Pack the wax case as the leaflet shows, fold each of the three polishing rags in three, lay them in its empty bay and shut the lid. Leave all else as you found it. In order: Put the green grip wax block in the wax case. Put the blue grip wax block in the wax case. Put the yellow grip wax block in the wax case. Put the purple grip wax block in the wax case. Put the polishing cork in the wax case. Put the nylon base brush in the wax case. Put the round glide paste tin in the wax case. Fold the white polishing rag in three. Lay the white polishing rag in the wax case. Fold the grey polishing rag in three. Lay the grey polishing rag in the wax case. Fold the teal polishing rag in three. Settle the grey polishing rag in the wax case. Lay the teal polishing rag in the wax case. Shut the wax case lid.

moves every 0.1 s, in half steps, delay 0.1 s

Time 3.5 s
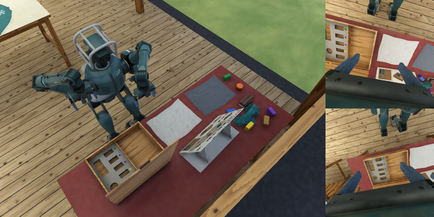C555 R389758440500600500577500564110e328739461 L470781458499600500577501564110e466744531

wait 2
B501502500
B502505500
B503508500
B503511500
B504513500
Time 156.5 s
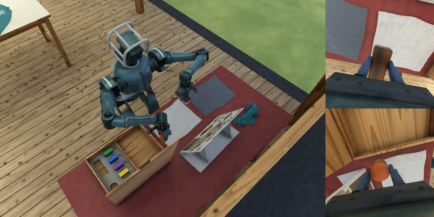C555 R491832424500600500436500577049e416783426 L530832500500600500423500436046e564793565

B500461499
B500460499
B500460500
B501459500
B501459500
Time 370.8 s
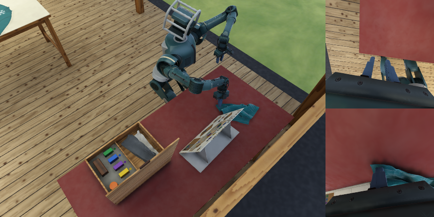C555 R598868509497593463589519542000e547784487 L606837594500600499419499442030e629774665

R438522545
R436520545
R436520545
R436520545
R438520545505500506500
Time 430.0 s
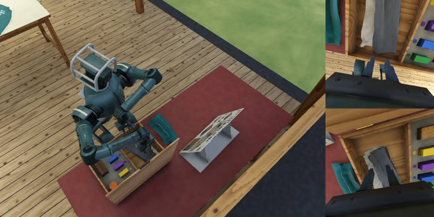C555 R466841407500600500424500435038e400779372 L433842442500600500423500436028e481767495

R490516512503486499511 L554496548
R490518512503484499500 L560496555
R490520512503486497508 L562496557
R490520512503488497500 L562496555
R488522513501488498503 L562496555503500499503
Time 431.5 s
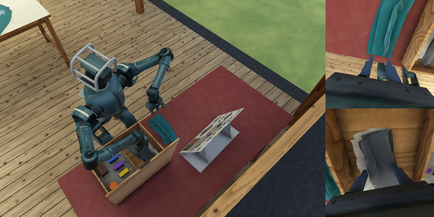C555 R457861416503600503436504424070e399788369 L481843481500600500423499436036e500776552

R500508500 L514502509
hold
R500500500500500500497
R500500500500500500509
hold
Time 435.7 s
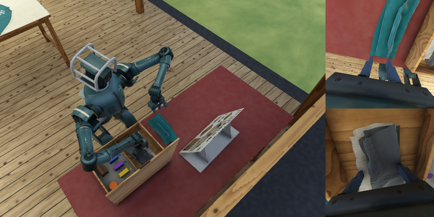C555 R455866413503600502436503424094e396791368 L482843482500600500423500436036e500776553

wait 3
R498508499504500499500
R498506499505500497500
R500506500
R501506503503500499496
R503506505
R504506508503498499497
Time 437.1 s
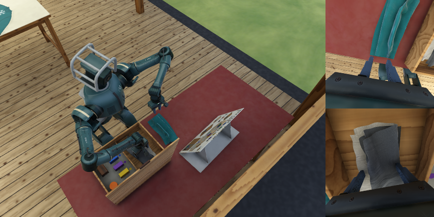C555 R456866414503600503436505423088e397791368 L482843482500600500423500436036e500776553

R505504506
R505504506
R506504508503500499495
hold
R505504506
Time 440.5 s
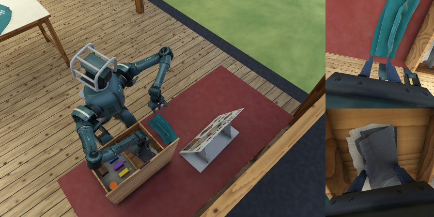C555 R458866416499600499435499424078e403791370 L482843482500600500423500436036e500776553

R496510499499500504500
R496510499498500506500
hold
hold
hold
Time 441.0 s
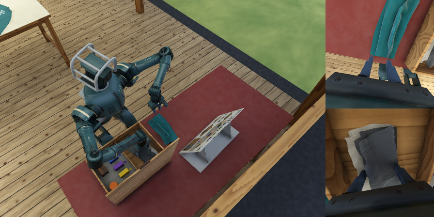C555 R458866416497600498435497424078e404791371 L482843482500600500423500436036e500776553

R496510499497500503500
hold
hold
R496510499499500504503
R494510498
R495510496499500504505
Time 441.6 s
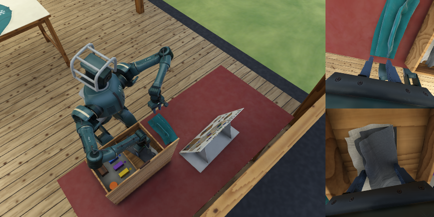C555 R458866416497600498435496424078e404791371 L482843482500600500423500436036e500776553

R495510496
R495510496499500504503
hold
R494510498
R493510496
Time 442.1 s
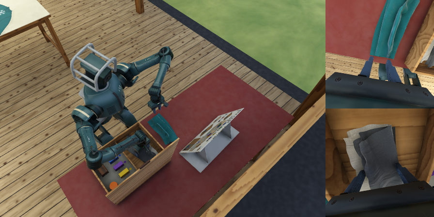C555 R457866415497600499435497424086e403791370 L482843482500600500423500436036e500776553

R493510496497498503505
R493510496
R495510496497500503503
hold
R495510496
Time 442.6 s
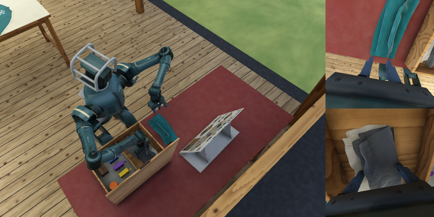C555 R456866415497600498435497424094e402791370 L482843482500600500423500436036e500776553

R493510496
R493510496499500504505
R493510496
R495510496497498503503
hold
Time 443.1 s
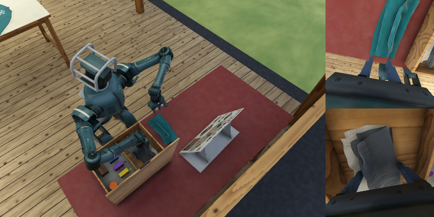C555 R456866414498600499435498424102e401791369 L482843482500600500423500436036e500776553

R495510496
hold
hold
R498500499500500500500
R496498499499500502500
R498494499499500502500
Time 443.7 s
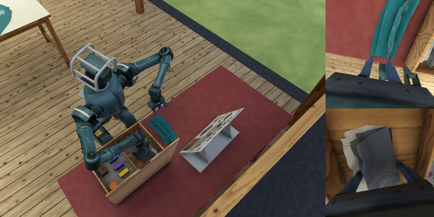C555 R456866414498600499436498424102e400791369 L483843482500600500423500436036e500776553

R499490502500500500494
R501492503
R503498503501500498492
R505500504
R505500506
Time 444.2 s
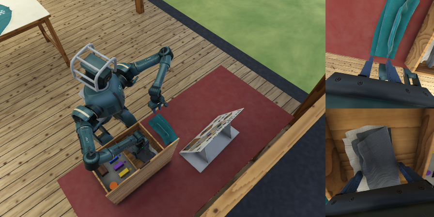C555 R456865414499600500436499424102e400791369 L483843482500600500423500436036e500776553

R505500506500500500492
R503500505500500500492
R501500503500500500494
hold
hold
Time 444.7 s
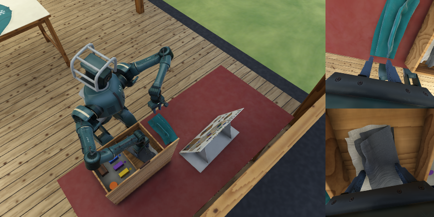C555 R457865415499600499436499424084e401790369 L483843482500600500423500436036e500776553

R500508500
R500520500
R500524500
R500518500
hold
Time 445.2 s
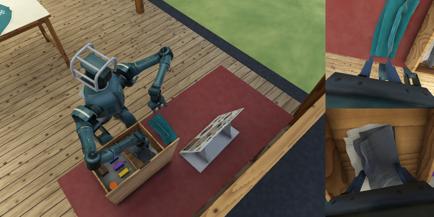C555 R457867415499600499436499424084e402791370 L482843482500600500423500436036e500776553

R500514500
R500512500
R500510500
R500510500502500501500
R500508500
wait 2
R498508499502500501503
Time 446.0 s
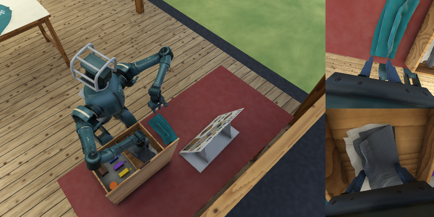C555 R457867415499600499436498424084e402792370 L482843482500600500423500436036e500777553

R499510497
hold
R497510497
R495510494500500500505
hold
R495510496500500500503
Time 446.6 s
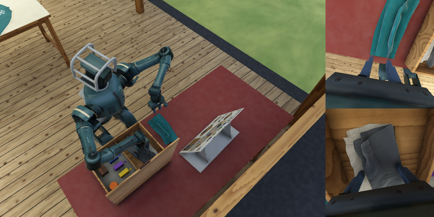C555 R456867415499600499436499423091e401792369 L482843482500600500423500436036e500776553

R495510494
R495510494502500501503
hold
hold
R495510496
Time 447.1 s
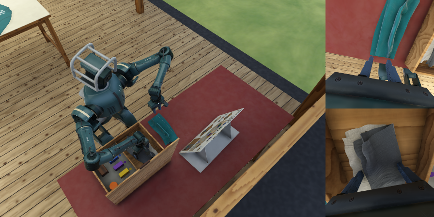C555 R456867414499600500436499423096e400792369 L482843482500600500423500436036e500776553

R495510494500500500505
R495510494
R495510496500500500503
hold
R495510496
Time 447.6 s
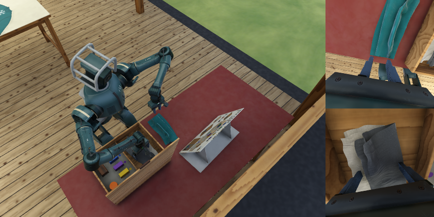C555 R455867414499600499436499423104e399792369 L482843482500600500423500436036e500776553

hold
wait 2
R497490497 L500504500
R499468496501502503492 L502510501
R512440495502508501500 L503514503499500502500
R523422495501516498492 L503518505
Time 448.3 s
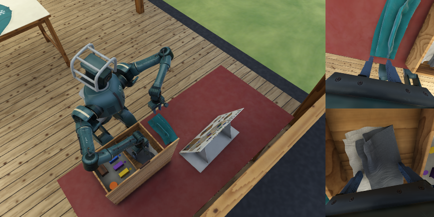C555 R455862413498600500435499424097e398791368 L483844482500600500423500436036e500777554

R531416495501520498492e505460512 L503520505497500501500
R537420497500522500492e515460517 L503520503497500501500
R549440511500520500492e538468527 L503520505497500503500
R559466531499514502492 L503520505
R567486546499510502492 L503520505499500504500
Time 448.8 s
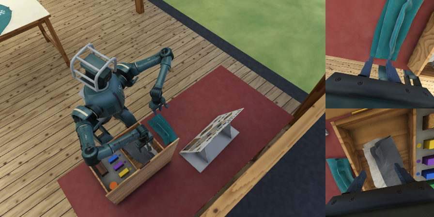C555 R467843415499600500422499437077e405781374 L483850483498600498423497436036e501781556

R571498554499508502492 L503520503
R572502556499508502492 L501520503497500501500
R572502558497508501492e574498563 L502520501
R570502558497508501492e569498568 L501522503
R572500556497508501492e564504570 L502522501
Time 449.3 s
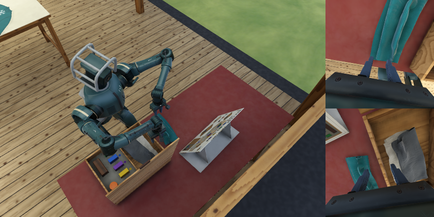C555 R484843428497600499418496443057e421781386 L484855484496600497423495436036e502783557

R572500556499508502492e562508576 L500520500
R570504558500508500492 L500520500
R564516551498506499492 L500520500
R555532545498506499492 L500522500
R542556532500504500494 L500522500
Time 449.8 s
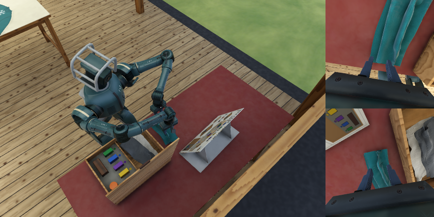C555 R503846444495600498414494449037e440786409 L484861484496600497423495436036e503786556

R530574524 L500520500
R519578514e518542524 L500518500
R510566509 L500514500
R505548504 L500510500
R502534501 L498508499
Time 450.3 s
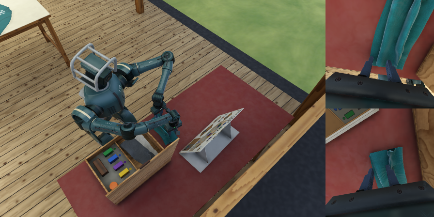C555 R508863448495600498414495449034e444797415 L484865484496600497423495436036e503788555

R500518500
L500502500
hold
hold
R500500500 L500502500
R500508508 L500510500
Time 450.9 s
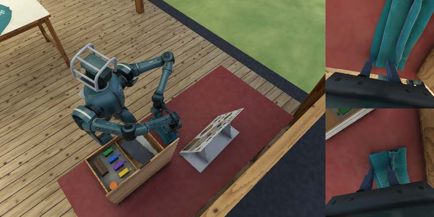C555 R508865448495600498414495449034e444798415 L484866484496600497423495436036e503789555

R498518514 L500518500
R498524512 L500524500
R498524506 L500524500
R498518499 L500518500
R498516499 L501510498
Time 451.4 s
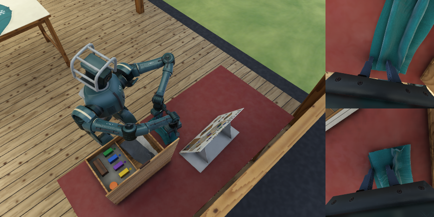C555 R508869450496600498414495449034e445800416 L484870484497600497423495436036e504791554

R498514499
R498512499
R498510499
L500506500
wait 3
R498508499499500504495 L500506500499500502494
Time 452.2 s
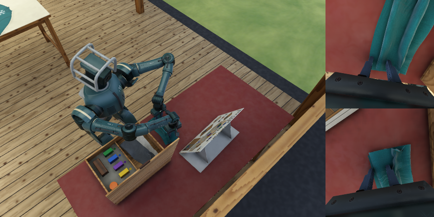C555 R508869450496600498414496449034e445800416 L484870484497600497423496436036e504791554

hold
R498510499499500504492 L499506497499500504492
R497510497
R497510497497498503496 L499506497497500503494
R495508496
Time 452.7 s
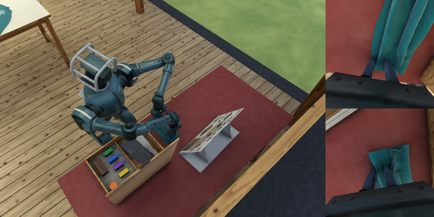C555 R508869450495600497414494449021e445800417 L484870484496600496423494436022e504791554

R497510497499500504495 L498506499499500502495
R497510497 L498506499499500502500
R497508497499500504495 L498506499499500504495
L498506499
R497510497497500501496 L498506499499500502496
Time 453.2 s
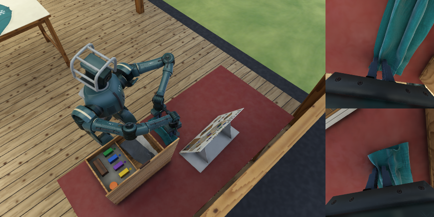C555 R507869450493600497414493449013e445801417 L484870484494600495423493436014e504792555

R497510495497500501500 L496506499497500501500
R497510495497500503497 L496506499497500503497
R497508497 L498506499
R497510497499500504497 L498508499499500502497
L498508499499500502500
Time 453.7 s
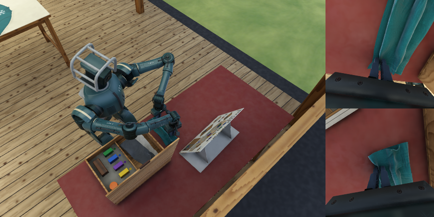C555 R507869449492600495414491449005e445800418 L483870483493600494423491436006e504792555

R499512497499500502497 L500510500
hold
R499510497 L499508502502500501497
hold
hold
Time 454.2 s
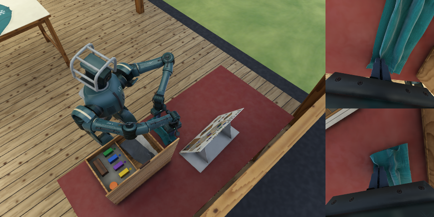C555 R507868449492600495414490449002e446800418 L483869483492599493423490436003e504792556

hold
R499500497501500498500 L499504502503500499500
R497490497501498496500 L499498502506500495500
R495482496504498495500 L496490499506500495500
R494476494504498495500 L492482498506500495500
R492472493504498495500 L490474493506502495500
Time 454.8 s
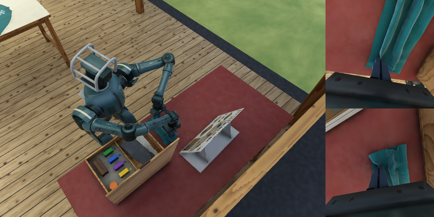C555 R506865448495600497415494448002e444798414 L482867482495600496423494436002e504790553

R490468491504498495500 L488468490504502495500
R487464488504496495500 L485464487504502495500
R484460484503496497500 L481462488504502495500
R484460484503496497500e482470471 L479460485503502497500
R483460486503496499500e484468478 L481460486503502499500
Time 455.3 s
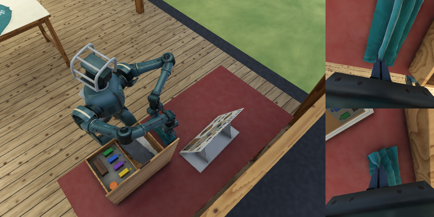C555 R502857445499600499416498446002e440793407 L479858480499600500422499438002e504785548

R485458487501496498500 L485460487503504499500
R487458488500496500500 L487460488
R488458486500496500500 L487458488500504500500
R490458486500496500500 L489458488500504500500
R493456489500496500500 L492458491e491474495
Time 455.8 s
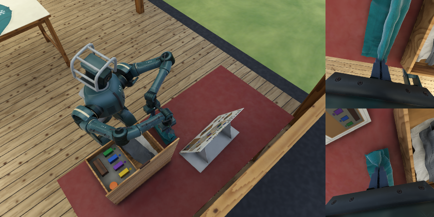C555 R499846442500600500418500443002e436786402 L475847476500600500420500440002e502779544

R496454492 L496454492500502500500
R503450497 L503450497
R509446499 L508446500
R514442502e504474522 L513444504
R517440505e506472529 L515440505
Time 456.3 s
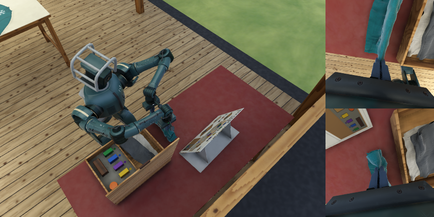C555 R499833441500600500419500441002e434781402 L475834475500600500419500441002e500773545

R516440503e506474529 L516440503
R513440500 L513440500
R510440495 L508440496
R506446494 L504444495
R502466494 L501466496
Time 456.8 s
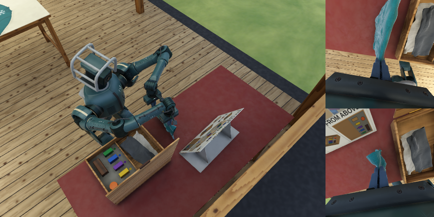C555 R502817441500600500419500441002e435775409 L478818475500600500419500441002e497768547

hold
hold
R500500500
hold
hold
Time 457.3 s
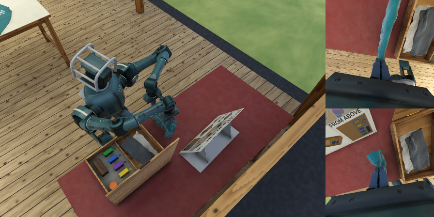C555 R502814441500600500419500441002e435773410 L479815474500600500419500441002e497767546

hold
L500500500
hold
hold
hold
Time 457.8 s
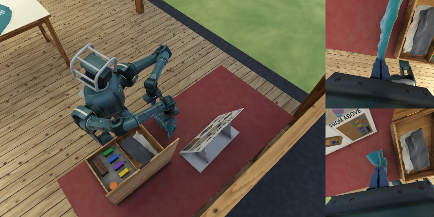C555 R502814441500600500419500441002e435773410 L479816474500600500419500441002e497767546

hold
hold
hold
hold
hold
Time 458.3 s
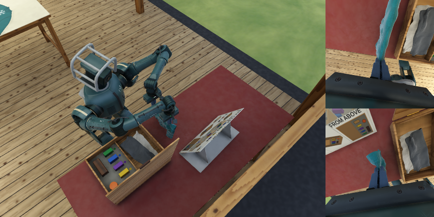C555 R502814441500600500419500441002e435773410 L479816474500600500419500441002e497767546

hold
hold
hold
hold
hold
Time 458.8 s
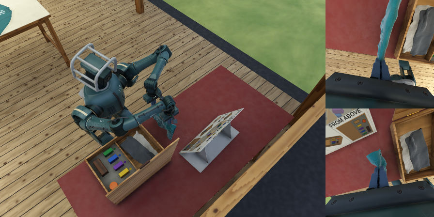C555 R502814441500600500419500441002e435773410 L479816474500600500419500441002e497767546

hold
hold
hold
hold
hold
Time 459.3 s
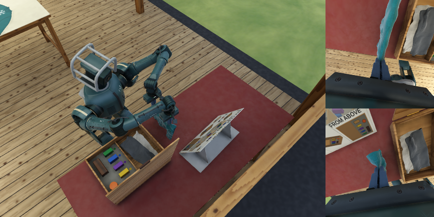C555 R502814441500600500419500441002e435773410 L479816474500600500419500441002e497767546

hold
hold
hold
hold
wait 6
R501478498 L499476496
